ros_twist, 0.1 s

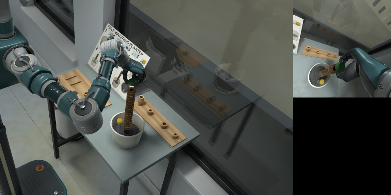R 457 -327 394, 0 0 -100, 93 -37 0, 33, tips 15 21 124, 24 69 126, 6 70 125, -10 42 56, -22 42 51. Base. Camera -267 -1147 1313, 52 52 -68, 77 -62 12

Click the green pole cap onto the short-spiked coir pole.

twist: {linear: {x: 0.011, y: 0.004, z: -0.093}, angular: {x: 0.00, y: 0.00, z: 0.00}}
gripper: {position: 0.018}
thumb: {thumb_x: 0.000, thumb_y: 0.000, thumb_z: 0.000}
index: {index_x: 0.000, index_y: 0.000, index_z: 0.000}
middle: {middle_x: 0.000, middle_y: 0.000, middle_z: 0.000}
ring: {ring_x: 0.000, ring_y: 0.000, ring_z: 0.000}
little: {little_x: 0.000, little_y: 0.000, little_z: 0.000}
cmd_vel: {linear: {x: 0.000, y: 0.000}, angular: {z: 0.00}}
